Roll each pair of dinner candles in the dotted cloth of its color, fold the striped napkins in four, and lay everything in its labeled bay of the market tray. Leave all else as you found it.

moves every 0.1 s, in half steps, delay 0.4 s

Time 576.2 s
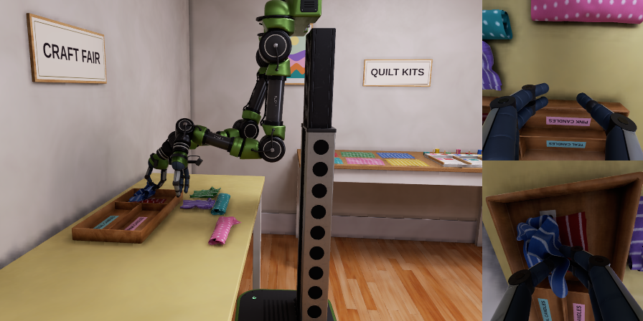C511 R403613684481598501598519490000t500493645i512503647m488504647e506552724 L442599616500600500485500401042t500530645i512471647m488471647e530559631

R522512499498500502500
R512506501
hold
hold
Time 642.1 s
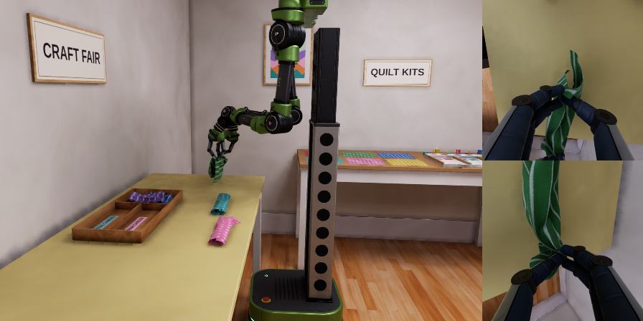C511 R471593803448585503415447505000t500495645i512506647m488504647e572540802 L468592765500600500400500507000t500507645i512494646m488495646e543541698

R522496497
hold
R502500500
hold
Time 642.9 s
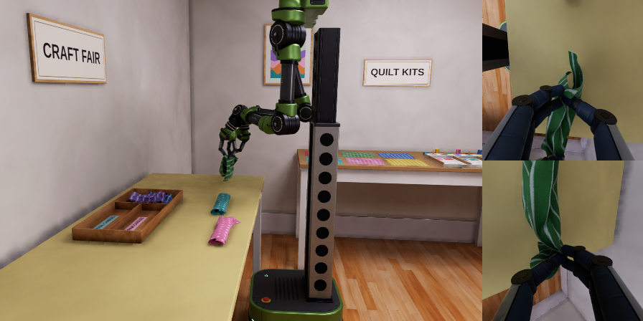C511 R485591802446584504416445505000t500495645i512506647m488504647e587536803 L482591764500600500400500507000t500507645i512494646m488495646e549541692

hold
hold
hold
hold
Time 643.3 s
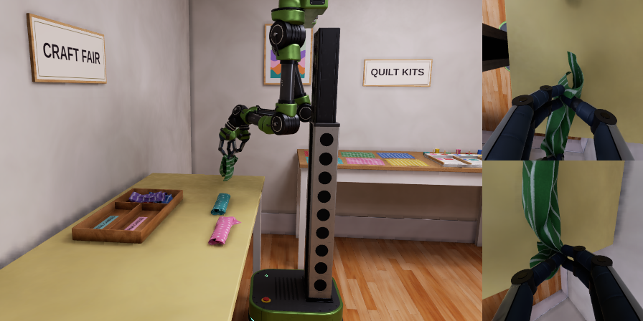C511 R485591802446584504416445505000t500495645i512506647m488504647e587536803 L482591764500600500400500507000t500507645i512494646m488495646e549541692

hold
hold
hold
hold
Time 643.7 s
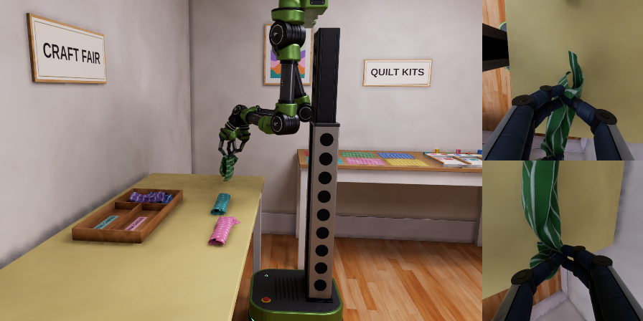C511 R485591802446584504416446505000t500495645i512506647m488504647e587536803 L482591764500600500400500507000t500507645i512494646m488495646e549541692

hold
hold
hold
hold
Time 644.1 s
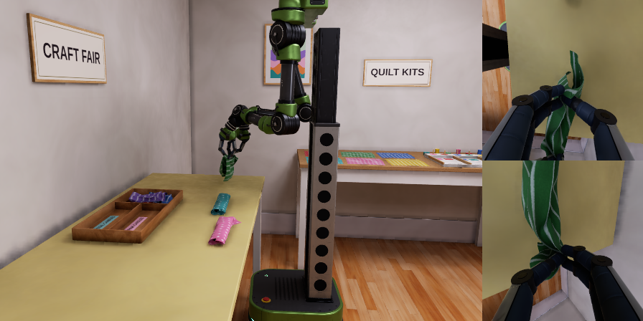C511 R485591802446584504416446505000t500495645i512506647m488504647e587536803 L482591764500600500400500507000t500507645i512494646m488495646e549541692

hold
hold
hold
R498510500500500498500 L498510498
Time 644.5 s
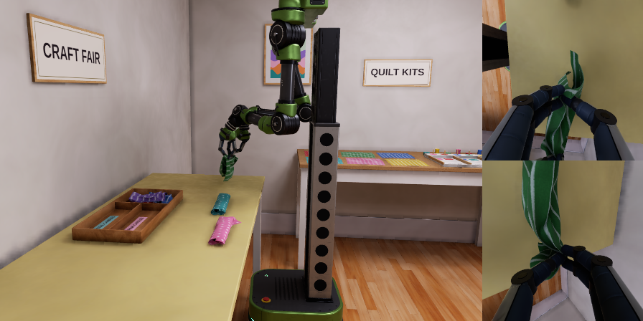C511 R485591802446584504416446505000t500495645i512506647m488504647e587536803 L482591764500600500400500507000t500507645i512494646m488495646e549541692

R494522501499500494500 L494522497
R490532501499500492500 L491532495
R486532502499500492500 L487534496
R476534503499500490500 L475534497500498498500
R464532503499500490500 L464534499499498494500
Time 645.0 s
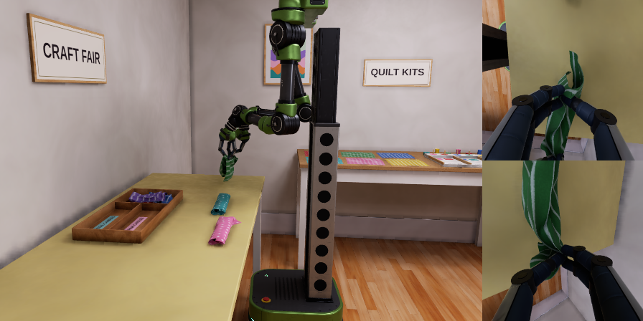C511 R485592802446584503416446505000t500495645i512506647m488504647e586536803 L482592764500600500400500507000t500507645i512494646m488495646e548541692

R454532504500500488500 L456534500499500490500
R452532502500500488500 L452534502500500488500
R452534502500500488500 L452534500500500488500
R454534502498500488500 L452532502501500490500
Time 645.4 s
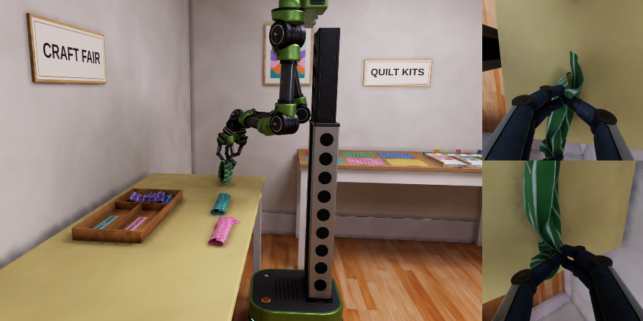C511 R481599803452587503413451505000t500495645i512506647m488504647e578538802 L478599763502600500400502506000t500507645i512494646m488495646e547541694

R456534502498500486500 L456534502499500490500
R458534502500502484500 L458534502499500492500
R458536502499502480500 L460536499499500492500
R456536502499500480500 L460538501501500492500
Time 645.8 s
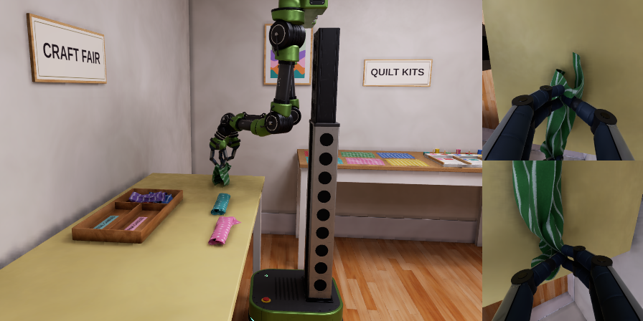C511 R473604803457590503410457505000t500495645i512506647m488505647e569540802 L470604764509600500401509506000t500507645i512494646m488495646e542540699

R456536502499500480500 L460538501501500492500
R458536502499500480500 L458538502501500492500
R458536502499500480500 L460536501499500492500
R458534502497500480500 L460536501499500492500
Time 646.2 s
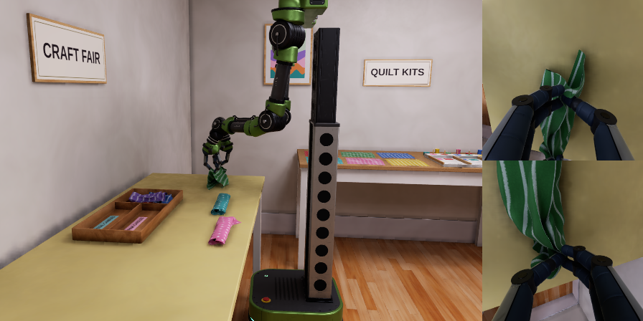C511 R465611804467594502406467506000t500495645i512506647m488505647e555541802 L462610764514599499401514506000t500507645i512494646m488495646e535539705

R458534502497500480500 L460536501499500492500
R458534502499500480500 L460536501499500492500
R464526501500500484500 L464528501499500494500
R470516502500500488500 L470518500501500496500
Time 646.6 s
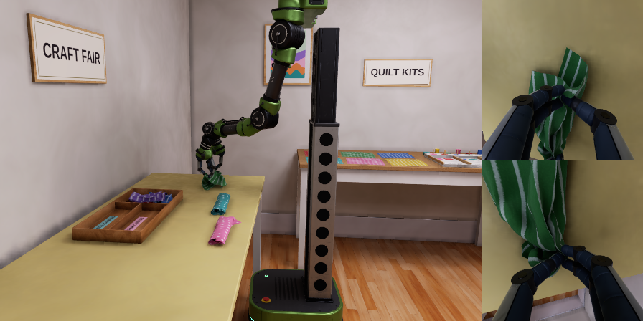C511 R458618804479598502402479506000t500495645i512507647m488505647e539539802 L455617765520598499402520506000t500507645i512494646m488495646e527537710

R474510501499500490500 L474510501501500496500
R476508501499500492500 L476508501
R474508499499500492500 L476508501499500496500
R476506499499500494500 L476508499
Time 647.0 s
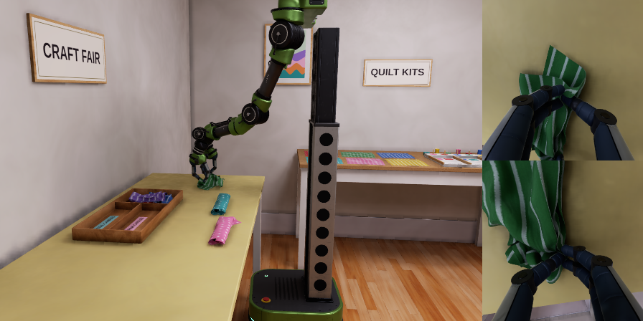C511 R451623805490599501401490506000t500495645i512507647m488505647e521534803 L448623765524597498403524506000t500507645i512495646m488495646e517532716

R484504500 L484504500
R494500499
hold
hold
